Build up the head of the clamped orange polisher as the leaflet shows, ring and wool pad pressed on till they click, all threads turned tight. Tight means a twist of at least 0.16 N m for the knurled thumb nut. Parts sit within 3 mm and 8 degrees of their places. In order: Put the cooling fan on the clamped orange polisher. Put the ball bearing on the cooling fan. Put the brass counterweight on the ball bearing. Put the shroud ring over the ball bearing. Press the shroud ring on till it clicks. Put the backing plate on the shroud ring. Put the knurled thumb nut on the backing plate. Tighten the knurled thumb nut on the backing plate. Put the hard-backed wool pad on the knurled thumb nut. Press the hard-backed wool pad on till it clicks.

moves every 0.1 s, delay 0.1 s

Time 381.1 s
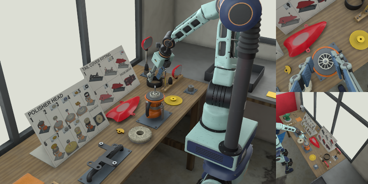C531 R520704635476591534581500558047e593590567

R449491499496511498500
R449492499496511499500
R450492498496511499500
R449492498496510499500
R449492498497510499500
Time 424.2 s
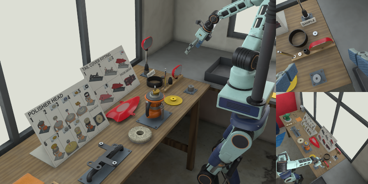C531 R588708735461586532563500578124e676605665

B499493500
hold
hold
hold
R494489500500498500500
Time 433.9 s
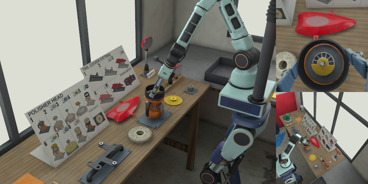C531 R522728635458590512526500597112e601597653

R500505500
R500505500
R501505500
R501504500
hold
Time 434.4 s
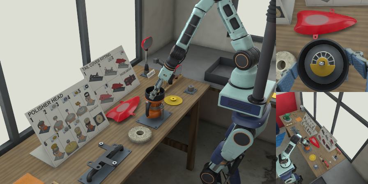C531 R522730635458590512526500597112e599598654

hold
R500500500
hold
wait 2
R500500500500500500510
R500500500500500500509
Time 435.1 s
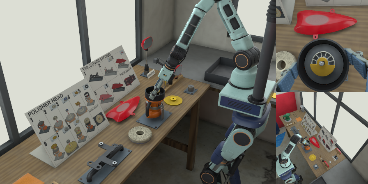C531 R522730635458590512526500597112e599598654

hold
hold
hold
R500494500
R500486500
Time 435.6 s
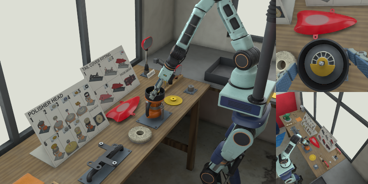C531 R522730635458590512526500597121e599598654

R500482500
R500484500
R500490500
hold
hold
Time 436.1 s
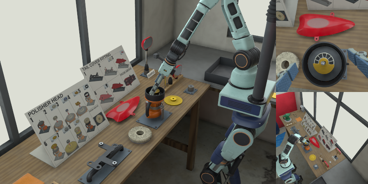C531 R522723635458590512526500597121e605594650

R500500501500500500477
hold
R500500500
hold
hold
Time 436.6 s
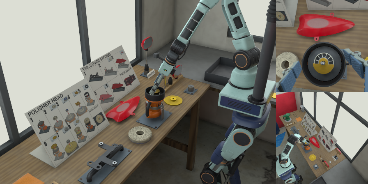C531 R522723635458590511526500597098e605594650

hold
hold
R500504500
R500508500
R500511500
R501512500
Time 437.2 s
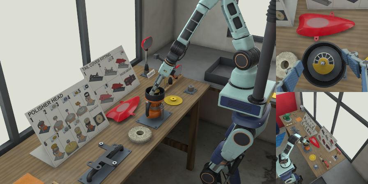C531 R522724635458590511526500597099e604595651

R501512500
R501511500500500499504
R501507501
R501502500
R502496500
